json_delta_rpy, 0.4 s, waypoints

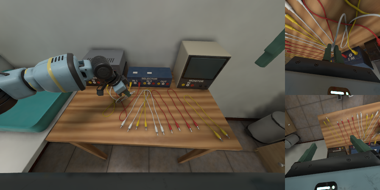R 400 -333 372, 0 0 -100, 0 100 0, 110. L 560 81 85, 18 -36 -91, 90 44 0, 11. Base. Head 0 49. Camera 201 0 482, 66 0 -75, 0 -100 0

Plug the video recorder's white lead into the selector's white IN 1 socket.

{"right": {"position": {"x": 0.1, "y": -0.1, "z": -0.4}}, "left": {"position": {"x": 50.7, "y": -18.7, "z": -13.6}, "rotation": {"roll": 0.1, "pitch": 0.1, "yaw": 41.8}, "grip": 0.00}}
